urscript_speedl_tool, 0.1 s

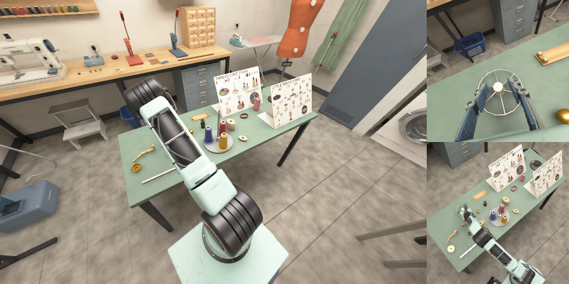R -289 658 764, -21 71 67, 95 0 30, 54. Base. Camera 705, 0 74 67, 100 0 0

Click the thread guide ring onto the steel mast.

speedl(in_tool([0.000, 0.000, 0.000, 0.00, 0.00, 0.00]), a=5)
rq_move(228)
set_base([0.000, 0.000, 0.00])
